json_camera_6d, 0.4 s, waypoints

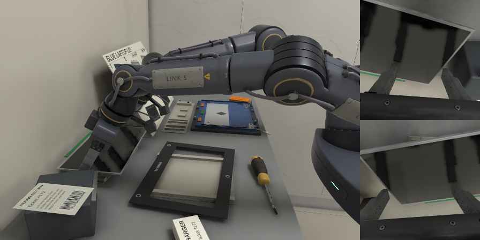R -191 26 816, -56 74 38, -19 33 -92, 109. L -216 89 658, -53 77 35, 3 43 -90, 76. Base. Camera 396, 1 -93 -37
{"right": {"position": [-0.191, 0.026, 0.816], "rotation": [0.807, 0.588, 0.050, -0.186, 0.334, -0.924], "gripper": 0.109}, "left": {"position": [-0.216, 0.089, 0.658], "rotation": [0.848, 0.464, 0.256, 0.034, 0.435, -0.900], "gripper": 0.076}, "base": [0.000, 0.000, 0.000]}

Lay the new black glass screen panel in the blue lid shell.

{"right": {"position": [-0.161, 0.020, 0.803], "rotation": [0.806, 0.590, 0.048, -0.181, 0.323, -0.929], "gripper": 0.108}, "left": {"position": [-0.186, 0.079, 0.656], "rotation": [0.848, 0.460, 0.265, 0.038, 0.446, -0.894], "gripper": 0.075}, "base": [0.000, 0.000, 0.000]}
